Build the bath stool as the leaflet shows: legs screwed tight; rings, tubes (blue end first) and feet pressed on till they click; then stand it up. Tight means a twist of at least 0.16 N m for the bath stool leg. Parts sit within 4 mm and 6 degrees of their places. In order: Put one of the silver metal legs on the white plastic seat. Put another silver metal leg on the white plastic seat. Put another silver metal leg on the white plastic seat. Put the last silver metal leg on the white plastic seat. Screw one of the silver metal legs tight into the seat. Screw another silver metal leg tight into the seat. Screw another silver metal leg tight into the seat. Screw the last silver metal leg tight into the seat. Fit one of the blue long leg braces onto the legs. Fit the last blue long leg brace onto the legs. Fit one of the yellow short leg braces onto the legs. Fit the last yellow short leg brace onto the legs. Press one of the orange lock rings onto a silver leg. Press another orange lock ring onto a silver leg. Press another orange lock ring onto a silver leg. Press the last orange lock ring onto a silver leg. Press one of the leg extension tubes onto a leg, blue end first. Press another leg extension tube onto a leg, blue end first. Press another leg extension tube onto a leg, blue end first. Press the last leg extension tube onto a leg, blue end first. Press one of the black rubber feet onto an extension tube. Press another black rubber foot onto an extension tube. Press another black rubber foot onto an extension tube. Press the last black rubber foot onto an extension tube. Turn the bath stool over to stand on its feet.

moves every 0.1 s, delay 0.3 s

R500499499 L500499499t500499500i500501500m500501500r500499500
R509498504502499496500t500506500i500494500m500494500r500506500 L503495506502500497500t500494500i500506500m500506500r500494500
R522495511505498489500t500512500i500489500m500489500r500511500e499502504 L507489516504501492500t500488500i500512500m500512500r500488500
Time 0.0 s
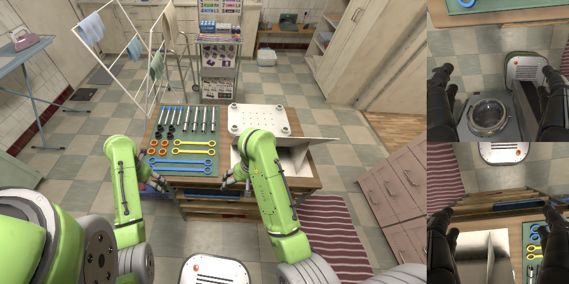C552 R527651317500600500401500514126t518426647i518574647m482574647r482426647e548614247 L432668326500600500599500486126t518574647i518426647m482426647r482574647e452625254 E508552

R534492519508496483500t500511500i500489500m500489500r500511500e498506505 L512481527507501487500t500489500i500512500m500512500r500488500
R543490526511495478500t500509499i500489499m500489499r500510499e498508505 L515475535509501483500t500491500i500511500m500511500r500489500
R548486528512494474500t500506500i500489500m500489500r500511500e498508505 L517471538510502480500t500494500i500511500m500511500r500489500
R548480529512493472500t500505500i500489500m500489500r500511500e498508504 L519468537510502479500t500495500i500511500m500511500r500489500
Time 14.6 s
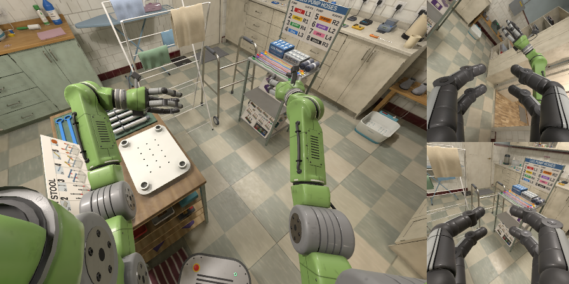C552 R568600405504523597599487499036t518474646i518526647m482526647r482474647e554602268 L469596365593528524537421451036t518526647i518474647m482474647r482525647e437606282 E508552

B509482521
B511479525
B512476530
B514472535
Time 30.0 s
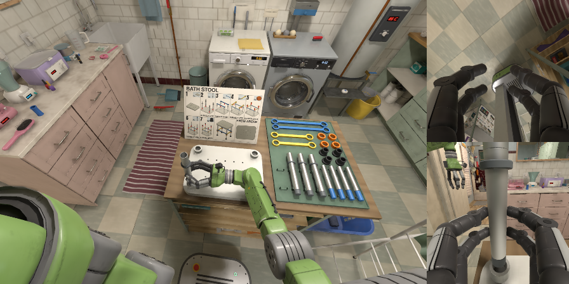C552 R475664337401499510510500600021t518481646i518519646m482518646r482481646e547631262 L359663284501600500568500573034t518525647i518475647m482475647r482525647e429619259 E508552

R502502499
R502503499
R501503499
R501504499
R501504499
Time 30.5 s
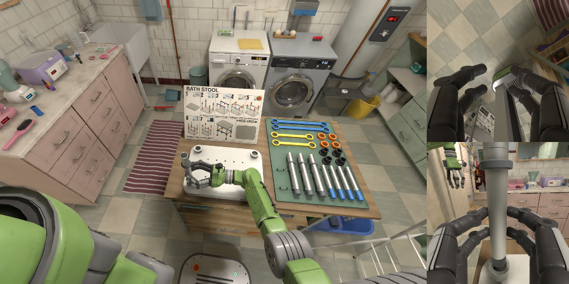C552 R475665338401499510510500599021t518481646i518519646m482518646r482481646e547631263 L359663284501600500568500573034t518525647i518475647m482475647r482525647e429619259 E508552

R501504499
R501504499
hold
R501500499
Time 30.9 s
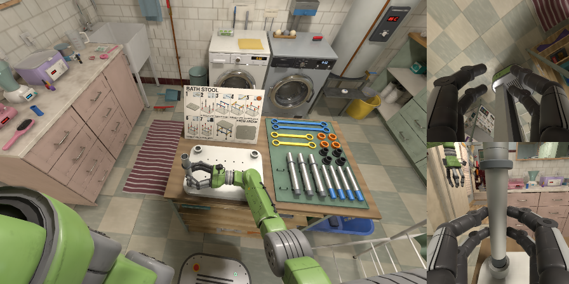C552 R476667338401499510510500599021t518481646i518519646m482518646r482481646e547632264 L359663284501600500568500573034t518525647i518475647m482475647r482525647e429619259 E508552

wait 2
R501503498
R501506498
R501505499
hold
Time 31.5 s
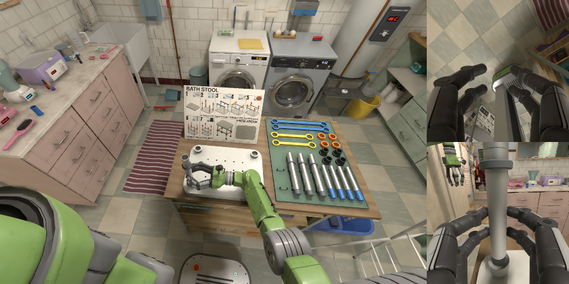C552 R476668338401500510510500599021t518481646i518519646m482518646r482481646e547632264 L359663284501600500568500573034t518525647i518475647m482475647r482525647e429619259 E508552

hold
Rt500515494i500478491m500479492r500523490
Rt500505498i500492498m500492498r500508497
Rt500499500i500501500m500501500r500499500
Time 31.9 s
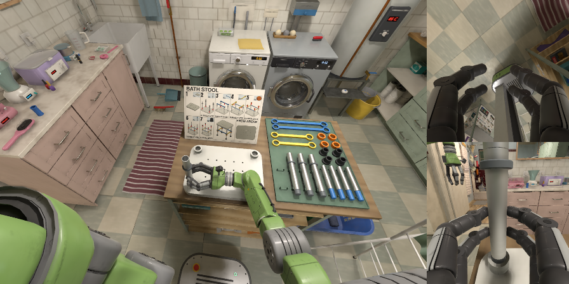C552 R476670338401499510510500599021t518481646i518519646m482518646r482481646e547632265 L359663284501600500568500573034t518525647i518475647m482475647r482525647e429619259 E508552

Rt500499500i500501500r500499500
Rt500499500i500502500m500502500r500499500
Rt500498500i500502500m500502500r500498500
Rt500497500i500503500m500502500r500497500
Ri500502500r500498500
Ri500502500m500502500r500498500
Rt500499500i500502500m500502500r500498500
R503498499m500502500
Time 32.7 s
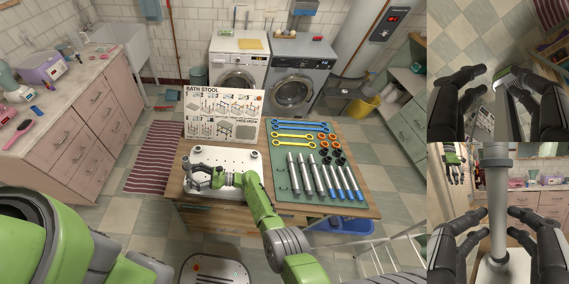C552 R476670338401500510510500599029t518477646i518522646m482522646r482477647e547632265 L359663284501600500568500573034t518525647i518475647m482475647r482525647e429619259 E508552

R514496498t500499500
R527493497m500501500
R536492497497499496500
R541494497492498491500
R549497499486498484500
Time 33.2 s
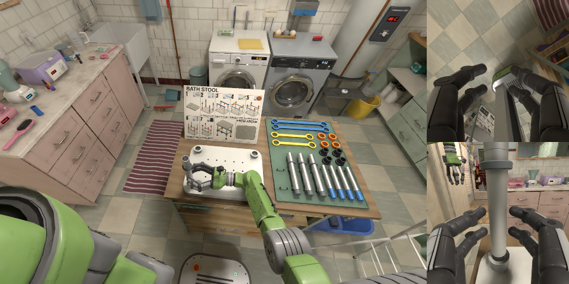C552 R478670337401500510510500599033t518475646i518525646m482524646r482475647e548632264 L359663284501600500568500573034t518525647i518475647m482475647r482525647e429619259 E508552

R556502502481498478500
R559505505479501474500
R560507506478505472500
R561507506479509472500
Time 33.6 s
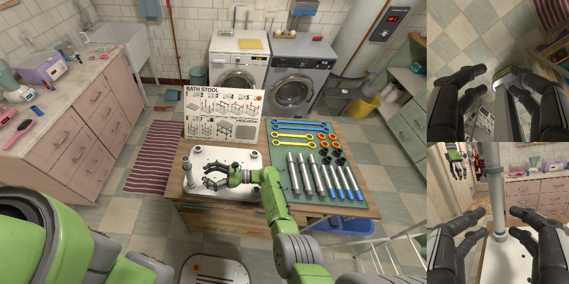C552 R499668337402519507510513599034t518475646i518525646m482525646r482475647e554627262 L359663284501600500568500573034t518525647i518475647m482475647r482525647e429619259 E508552

R561507507480512472500
R561506507481515472500
R560505507482518472500
R560504508484521472500
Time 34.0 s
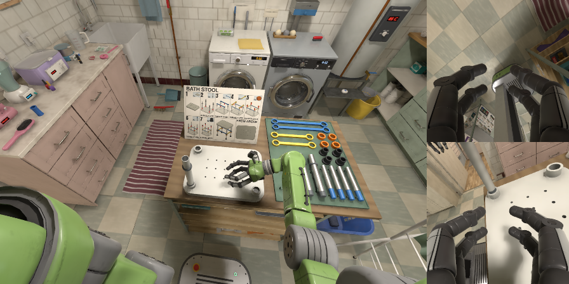C552 R525673339417556504529537588034t518475646i518525646m482525646r482475647e558620265 L359663284501600500568500573034t518525647i518475647m482475647r482525647e429619259 E508552

R560503508485523473500
R561501507487525473500
R560500507489527473500
R559498507492529473500
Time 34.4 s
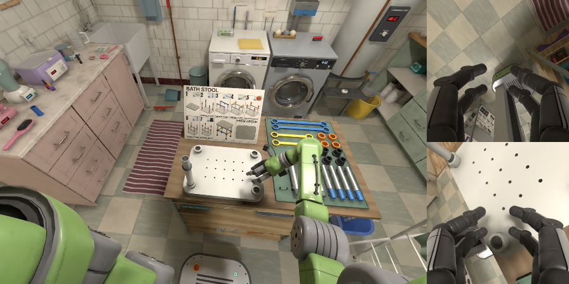C552 R552676343447585504566538564034t518475646i518525646m482525646r482475647e561614268 L359662284501600500568500573034t518525647i518475647m482475647r482525647e429619259 E508552

R558497505493529474500
R552496505495526476500
R544497504497523480500
R533498503499518484500
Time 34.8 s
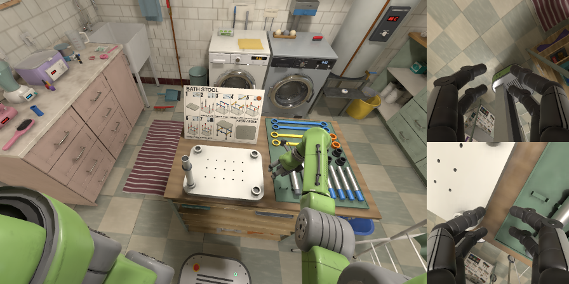C552 R575677345479598504593519531034t518475646i518525646m482525646r482475647e562612270 L359662284501600500568500573034t518525647i518475647m482475647r482525647e428619259 E508552

R523498502500512489500
R512498500500506494500
hold
hold
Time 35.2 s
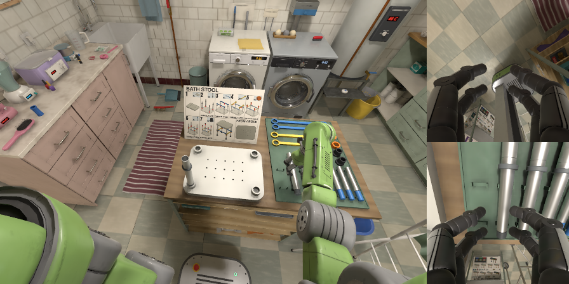C552 R595676347508600500600492497034t518475646i518525646m482525646r482475647e564611275 L359662284501600500568500573034t518525647i518475647m482475647r482525647e428619259 E508552

R500500499500500499500
hold
R501499500
hold
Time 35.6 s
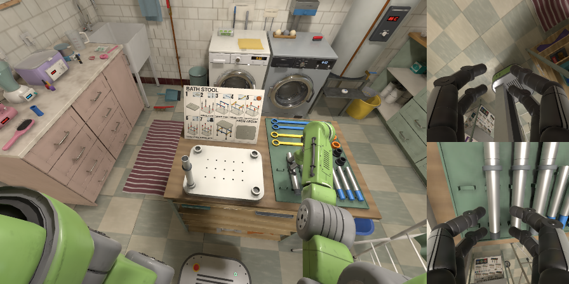C552 R598676347513599499599487492034t518475646i518525646m482525646r482475647e564611275 L359662284501600500568500573034t518525647i518475647m482475647r482525647e428619259 E508552

R501502499
R500513498501501500500
R500524499
R500529499
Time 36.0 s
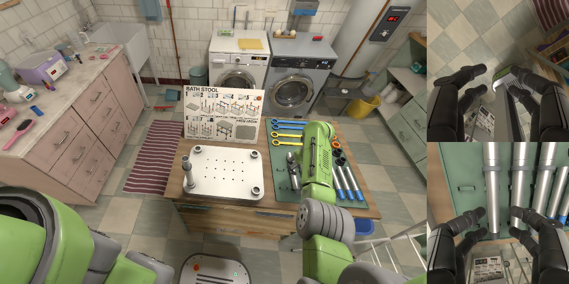C552 R598676348514599499599486492034t518475646i518525646m482525646r482475647e564611275 L359662284501600500568500573034t518525647i518475647m482475647r482525647e428619259 E508552

R500528499
R500525499
R500520499
R500512498
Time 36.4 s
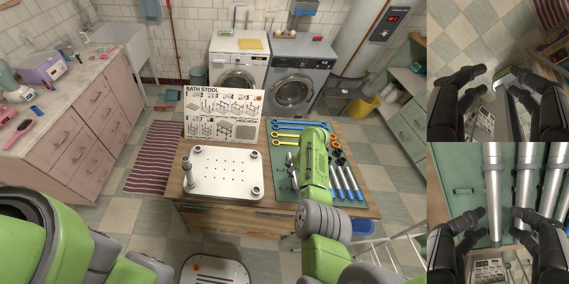C552 R598684348514599499599486490034t518475646i518525646m482525646r482475647e564614276 L359662284501600500568500573034t518525647i518475647m482475647r482525647e429619259 E508552

hold
hold
Rt500502500i500498500m500498500r500503500
Rt500504500i500496500m500496500r500505500
